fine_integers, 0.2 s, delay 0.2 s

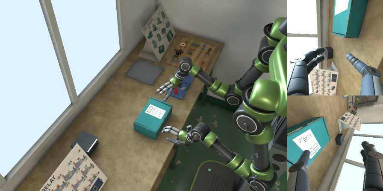R 558 -46 1023, 36 82 -46, 10 45 89, 126, tips 0 -75 146, 12 74 147, -12 74 147. L 438 163 964, 91 -4 -41, -41 2 -91, 55, tips 0 37 146, 12 -35 147, -12 -35 147. Base. Camera 177 979 2243, 30 -60 -75, -90 -44 0
55806,-4553,102281,4052,24464,14701,12610,0,-7482,14595,1151,7442,14699,-1152,7427,14695,43759,16334,96371,-14850,15466,-10066,5491,0,3726,14564,1152,-3458,14704,-1151,-3493,14651,0,0,0

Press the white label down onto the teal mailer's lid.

54705,-9825,105368,5667,21670,13871,12610,0,-7475,14600,1151,7436,14705,-1152,7421,14700,43993,20943,99523,-14843,15444,-10041,6640,0,4226,14564,1152,-4131,14689,-1151,-4120,14634,-14,0,1
